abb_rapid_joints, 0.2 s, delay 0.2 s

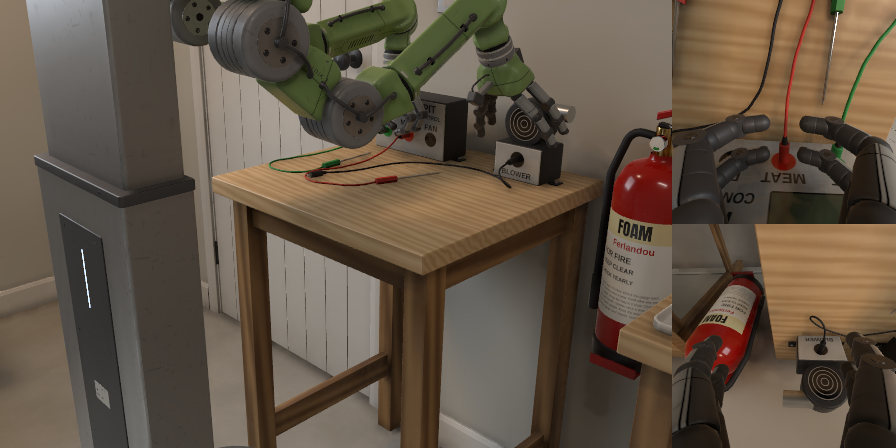R joints 6 -23 61 85 141 116 44, 539 -249 140, 47 -5 -88, 1 100 -6, 126, tips 18 -74 147, 18 74 147, -18 74 147, -18 -74 147. L joints -9 22 38 40 45 -126 -35, 611 117 55, -1 0 -100, -4 100 0, 27, tips 18 22 131, 18 -21 131, -18 -22 131, -18 22 131. Torso joints 757. Base. Camera -568 -978 454, 63 69 -36, 74 -68 -1
T_ROB_R: MoveAbsJ [6.5,-23.5,61.0,85.5,141.1,116.4,44.1], vmax, fine, tool0;
T_ROB_R: g_MoveTo 126.1;
T_ROB_R: Set_thumb [18.3,-74.0,146.8];
T_ROB_R: Set_index [18.4,74.4,146.7];
T_ROB_R: Set_middle [-18.4,74.0,146.6];
T_ROB_R: Set_ring [-18.4,-74.1,146.8];
T_ROB_L: MoveAbsJ [-8.6,22.4,38.4,40.0,44.6,-126.0,-34.7], vmax, fine, tool0;
T_ROB_L: g_MoveTo 27.0;
T_ROB_L: Set_thumb [18.4,21.8,130.5];
T_ROB_L: Set_index [18.4,-21.2,130.8];
T_ROB_L: Set_middle [-18.4,-21.9,130.9];
T_ROB_L: Set_ring [-18.4,21.9,131.0];
Set_torso [757.1];
Set_base [0.0,0.0,0.0];

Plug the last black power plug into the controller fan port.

T_ROB_R: MoveAbsJ [6.5,-23.4,61.0,85.4,141.2,116.4,44.2], vmax, fine, tool0;
T_ROB_R: Set_thumb [18.4,-73.9,146.9];
T_ROB_R: Set_index [18.4,74.3,146.8];
T_ROB_R: Set_middle [-18.4,73.9,146.7];
T_ROB_R: Set_ring [-18.4,-73.5,147.0];
T_ROB_L: MoveAbsJ [-9.0,2.9,55.1,49.4,45.7,-127.4,-6.5], vmax, fine, tool0;
T_ROB_L: g_MoveTo 38.8;
T_ROB_L: Set_thumb [18.4,27.8,130.5];
T_ROB_L: Set_index [18.4,-27.2,130.8];
T_ROB_L: Set_middle [-18.4,-27.9,130.9];
T_ROB_L: Set_ring [-18.4,27.9,131.0];
Set_base [0.1,0.0,0.0];
